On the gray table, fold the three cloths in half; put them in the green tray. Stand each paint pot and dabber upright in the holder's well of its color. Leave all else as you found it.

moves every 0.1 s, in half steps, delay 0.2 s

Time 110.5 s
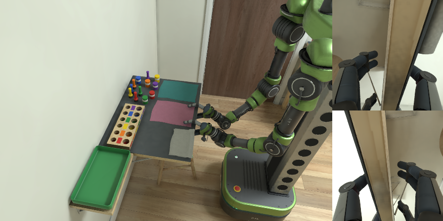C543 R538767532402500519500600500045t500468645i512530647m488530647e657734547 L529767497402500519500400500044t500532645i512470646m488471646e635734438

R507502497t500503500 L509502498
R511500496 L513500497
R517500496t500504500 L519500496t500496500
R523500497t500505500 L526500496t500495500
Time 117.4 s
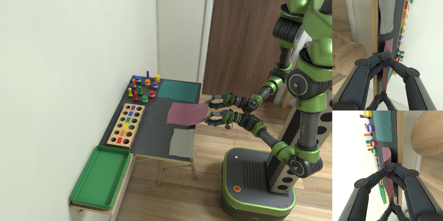C543 R566746526410539518538592492000t500495646i512504647m488503647e684725573 L559746491410539518462408507000t500502645i512495646m488496646e652726404

R521448499495500470500 L520448494494500472500
R519450498495500470500 L518450494494500472500
R519450498495500470500 L518450494495500470500
R517452498496500472500 L515454495495500470500
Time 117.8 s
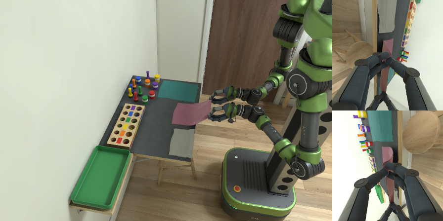C543 R570737525418555516554583489000t500495645i512504647m488503647e685724576 L563737490418555516446417510000t500502645i512495646m488496646e652724400

R516456500496500472500 L515456495494500472500
R513462499495500476500 L513462495495500476500
R510470500497500479500 L509470496494500480500
R504482501498500483500 L503482497496498483500
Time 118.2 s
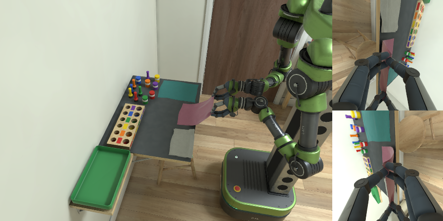C543 R572730525427566514565575487000t500495645i512504647m488503647e684725575 L565731490427566515435425513000t500502645i512495646m488496646e651725402

R495492503497500485500 L494492499495498485500
R484502507496500481500 L484504500496498483500
R475508509495502476500 L474508504495500476500
R467512511495502470500 L466512505495500470500
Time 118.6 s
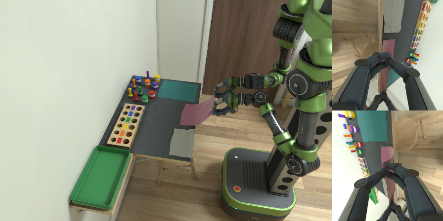C543 R572728525433573513572568486000t500495645i512504647m488503647e682726571 L566728490434574513428432514000t500502645i512495646m488496646e651727406

R460516511495500466500 L459514507493500466500
R456516513494500464500 L455516506492500463500
R456516513492500461500 L454516506492500461500
R456514513492500461500 L455514506492500461500
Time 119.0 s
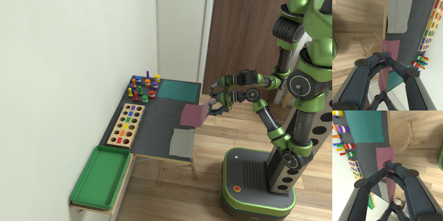C543 R567731526447584511582554484000t500495645i512504647m488503647e678730561 L560731491447584511418445516000t500502645i512495646m488496646e650730417

R456514513492500461500 L455512506492500461500
R457512511494500462500 L455512506492500461500
R459510511495500460500 L456510504490500461500
R459510511493500459500 L458510505490500461500
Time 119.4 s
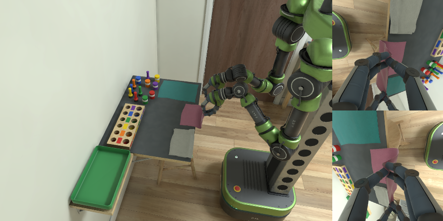C543 R560734527468595506593532482000t500495645i512504647m488503647e661733548 L553734493468595507407468518000t500502645i512495646m488496646e638733435

R459508511492500461500 L458510505492500461500
R459510511492500461500 L458510505492500461500
R460510511492500461500 L458510505492500461500
R460512511494500462500 L460512505490500461500
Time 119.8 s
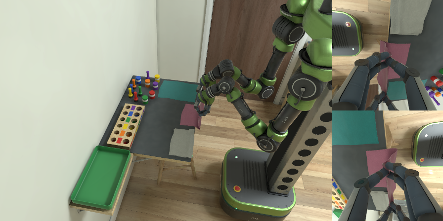C543 R553736529490599502598510481000t500495645i512504647m488503647e644733543 L546736494490599503402489519000t500502645i512495646m488496646e625733446

R463514510494500462500 L460514505490500461500
R461518510494502462500 L462518504492500461500
R463522510493502459500 L462520504492498461500
R463524510493500459500 L462524504492500461500
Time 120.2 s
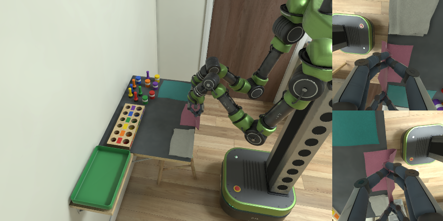C543 R547739530511599498598489481000t500495645i512504647m488503647e629729541 L540739495512599498403512520000t500502645i512495646m488496646e611729454

R465528510492500461500 L464528504492500461500
R469528509492500461500 L467530503492500461500
R471530510494502464500 L471532502492498463500
R476530507493500466500 L475530501493498466500
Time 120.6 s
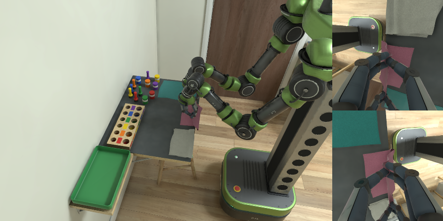C543 R542743531530595494593469482000t500495645i512504647m488503647e619726541 L535743496530595494407531519000t500502645i512495646m488496646e602725457

R480530508493500468500 L480530499493500468500
R484530507495500470500 L482528500495500470500
R487528505496502474500 L485528501494500474500
R490526506497502477500 L488524499495500478500
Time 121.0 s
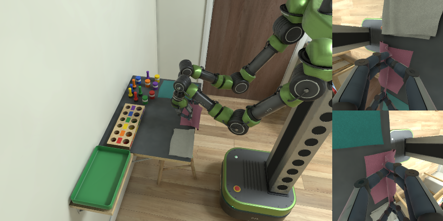C543 R538748532550586490584449484000t500495645i512504647m488503647e606719542 L531749497550586490416551517000t500502645i512495646m488496646e591719461

R493522505496500481500 L492520498496500481500
R495516505497500485500 L495516497497500485500
R497514503499500487500 L495514497497498487500
hold
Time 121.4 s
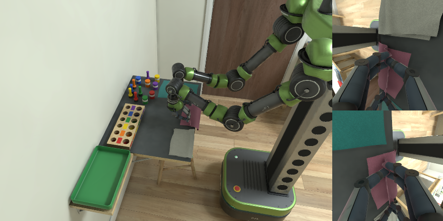C543 R537752532560579488577438485000t500496645i512504647m488503647e601716542 L530752497560579488423561516000t500502645i512495646m488496646e586715463

hold
hold
L501500496500500500500
hold
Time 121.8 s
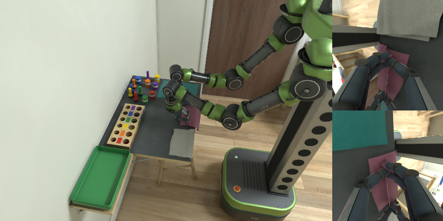C543 R536753532563577488575436485000t500496645i512504647m488503647e600715542 L529753497563577488425564515000t500502645i512495646m488496646e584714464

hold
R501500504 L498498500
R503500507 L496498501
R504500509 L495498505
R504498509 L495500505
hold
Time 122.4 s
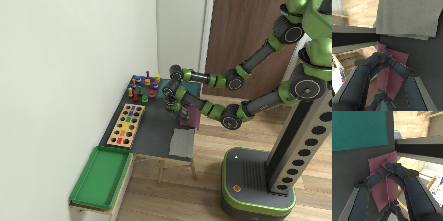C543 R536754532563577488575436485000t500496645i512504647m488503647e600715542 L529754498563577488425564515000t500502645i512495646m488496646e583713464

R503498505 L498498500
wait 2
Rt500525484i500479488m500481489 Lt500476484i500519490m500518490
Rt500505494i500497495m500499496 Lt500496494i500502496m500501496
Rt500482500i500518499m500515499 Lt500517500i500484500m500484500
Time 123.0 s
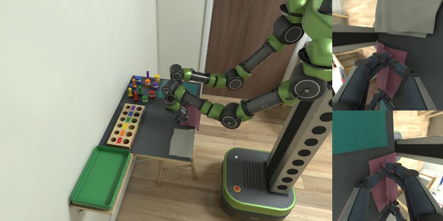C543 R537753533563577488575436485000t500496645i512504647m488503647e600715543 L528754499563577488425564515000t500502645i512495646m488496646e583712464

Rt500475500i500525499m500521500 Lt500523501i500476501m500476501
Rt500471502i500527500m500528501 Lt500526502i500473501m500473502
Rt500484501i500516500m500519501 Lt500520501i500483501m500483501
Rt500494500m500510500 Lt500510500i500494500m500493500
